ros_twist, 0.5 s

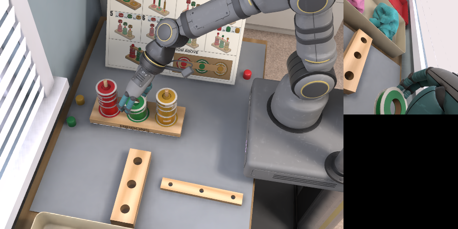R 478 95 953, 19 -11 -98, 54 84 1, 51, tips 13 6 105, 20 70 105, 5 70 105. Base. Camera 296 720 1848, 8 -56 -83, -99 -16 2

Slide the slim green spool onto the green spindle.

twist: {linear: {x: 0.028, y: -0.099, z: -0.030}, angular: {x: 0.00, y: 0.01, z: -0.04}}
gripper: {position: 0.037}
thumb: {thumb_x: 0.000, thumb_y: 0.000, thumb_z: 0.000}
index: {index_x: 0.000, index_y: 0.000, index_z: 0.000}
middle: {middle_x: 0.000, middle_y: 0.000, middle_z: 0.000}
cmd_vel: {linear: {x: 0.000, y: 0.000}, angular: {z: 0.000}}
